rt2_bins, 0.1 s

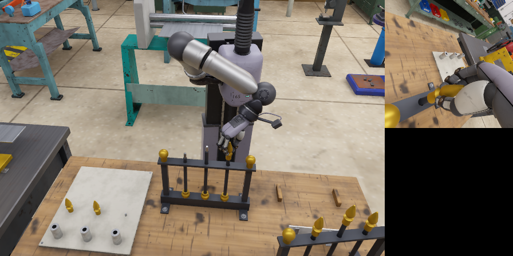R 469 -105 259, 1 -4 -100, 36 -93 4, 8, tips 13 34 104, 19 56 105, 3 53 103, -8 34 56. Base. Camera 1177 -276 906, -79 6 -61, 7 100 0

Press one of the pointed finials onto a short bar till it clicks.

0 128 128 127 128 128 128 255 128 128 128 128 128 128 128 128 128 128 128 128 128 128 128
